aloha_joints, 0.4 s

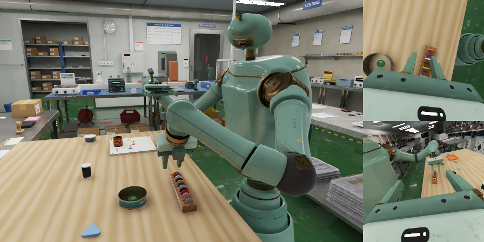R joints 45 28 -10 109 -91 101 -77, 436 -107 251, -20 98 -7, 98 20 1, 110. L joints 45 55 -27 118 -127 111 -74, 446 229 80, 6 -49 -87, -99 -11 0, 35. Torso joints 267. Camera 542 914 396, -18 -95 -25, -98 18 0
[0.790, 0.955, -0.463, 2.052, -2.219, 1.929, -1.291, 0.32, 0.781, 0.487, -0.172, 1.897, -1.592, 1.758, -1.339, 1.00, 0.267]

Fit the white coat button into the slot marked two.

[0.734, 0.965, -0.463, 2.102, -2.196, 1.898, -1.309, 0.32, 0.781, 0.487, -0.172, 1.897, -1.593, 1.758, -1.338, 1.00, 0.267]
